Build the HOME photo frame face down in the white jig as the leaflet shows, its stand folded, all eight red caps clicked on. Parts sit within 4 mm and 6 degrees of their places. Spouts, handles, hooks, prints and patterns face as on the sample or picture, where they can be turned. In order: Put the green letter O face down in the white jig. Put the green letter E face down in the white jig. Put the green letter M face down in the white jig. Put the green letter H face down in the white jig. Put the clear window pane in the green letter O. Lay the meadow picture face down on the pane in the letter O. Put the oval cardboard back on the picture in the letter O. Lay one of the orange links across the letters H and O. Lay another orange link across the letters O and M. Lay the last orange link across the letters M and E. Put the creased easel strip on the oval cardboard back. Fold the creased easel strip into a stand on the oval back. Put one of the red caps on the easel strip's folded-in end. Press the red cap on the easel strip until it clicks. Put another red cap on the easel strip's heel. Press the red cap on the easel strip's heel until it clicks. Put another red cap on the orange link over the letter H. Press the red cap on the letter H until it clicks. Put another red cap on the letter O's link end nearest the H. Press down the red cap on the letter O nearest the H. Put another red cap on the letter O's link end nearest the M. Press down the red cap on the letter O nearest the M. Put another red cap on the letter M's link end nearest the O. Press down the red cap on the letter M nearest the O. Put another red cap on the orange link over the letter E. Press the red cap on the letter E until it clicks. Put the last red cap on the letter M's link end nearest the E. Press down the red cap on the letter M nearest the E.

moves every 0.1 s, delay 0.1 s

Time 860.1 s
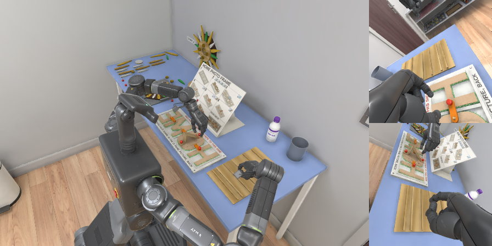C541 R561717405500600501491499600000t533578594i529609621m505540564r490538559l478538555e531692317 L515731495500600500429500570016t515474625i515431626m507456574r490460566l479461559e431690549

L495500506 B499549499
B499558499
B500564500
B499565500
B499563499
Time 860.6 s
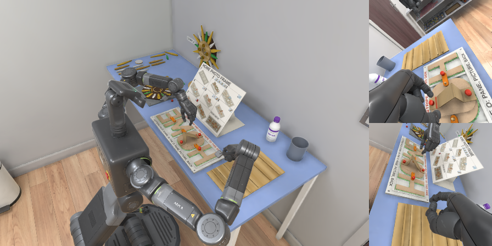C541 R546716430500600500491500600000t533578594i529609621m505540564r490538559l478538555e518692339 L500732520500600500429500570016t515474625i515431626m507456574r490460566l479461559e417690571

B499559499
B500552499
B500543500
B500530500
B500518500
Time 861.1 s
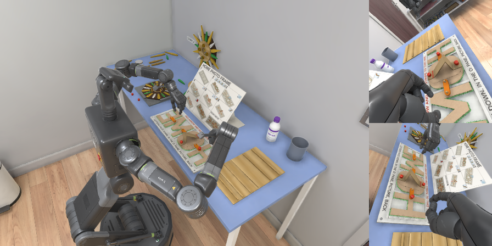C541 R532716454500600500491500600000t533578594i529609621m505540564r490538559l478538555e503692363 L486732543501600499429501570016t515474625i515431626m507456574r490460566l479461559e403690595

hold
hold
hold
hold
hold
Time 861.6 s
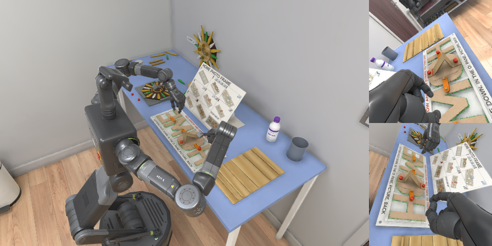C541 R531716454500600501492499600000t533578594i529609621m505540564r490538559l478538555e501692367 L485732544500600500429500570016t515474625i515431626m507456574r490460566l479461559e401690599

hold
hold
hold
hold
L498502510500496500500
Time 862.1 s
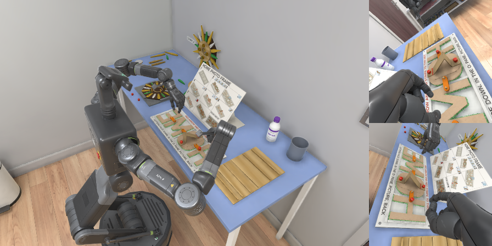C541 R531716455500600500491500600000t533578594i529609621m505540564r490538559l478538555e501692367 L485732545500600500429500570016t515474625i515431626m507456574r490460566l479461559e401690599

L496504521500492500500
L494507532500487500500
L494508537500484500500
L493510543500482500500
L493511546500481500500
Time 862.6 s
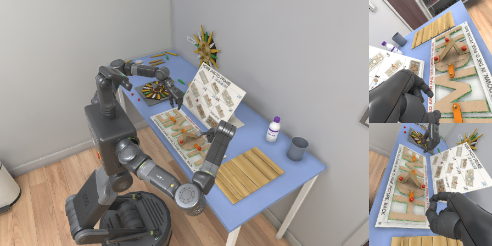C541 R531716455500600500491500600000t533578594i529609621m505540564r490538559l478538555e501692367 L483735558500600500417500556016t515474625i515431626m507456574r490460566l479461559e393692601

L493512547500480500500e475503501
L493512548500479500500
L493511548501479500500
L493511548501479500500
L493511547501480500500
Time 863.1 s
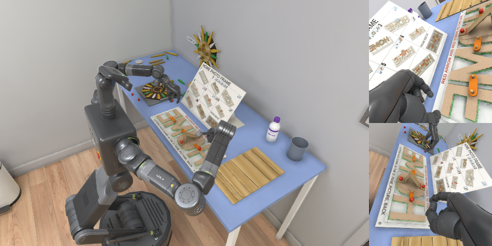C541 R531716455500600500491500600000t533578594i529609621m505540564r490538559l478538555e501692367 L480741582500600500403500523016t515474625i515431626m507456574r490460566l479461559e381695601

L493511547500479500500
L494511545500480500500
L494510543500481500500
L494509540501483500500e496500500
L495507534501486500500e496498499
